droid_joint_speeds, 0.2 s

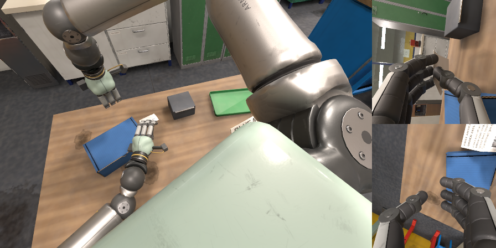R joints 113 17 -117 94 -64 5 -15, 616 -77 256, 27 1 -96, -96 -1 -27, 20, tips 0 -20 145, 23 18 146, 0 18 146, -23 18 146. L joints 26 23 -86 105 33 -21 33, 480 -156 148, 70 -69 -16, -19 3 -98, 0, tips 0 7 143, 23 -3 144, 0 -7 146, -23 -2 146. Torso joints 806. Base. Head -39 57. Camera 109 -44 719, 42 -34 -84, -63 -78 0

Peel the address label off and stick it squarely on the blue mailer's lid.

[-0.01, 0.00, -0.01, 0.01, 0.01, -0.01, 0.00, 0.84, 0.000, 0.000, 0.000, 0.000, 0.000, 0.000, 0.000, 0.000, 0.000, 0.000, 0.000, 0.000, -0.04, 0.49, 0.11, 0.30, 0.06, -0.03, 0.12, 1.00, 0.000, 0.000, 0.000, 0.000, 0.000, 0.000, 0.000, 0.006, -0.005, 0.000, 0.000, 0.000, 0.002, 0.000, 0.000, 0.00, 0.00, 0.00]
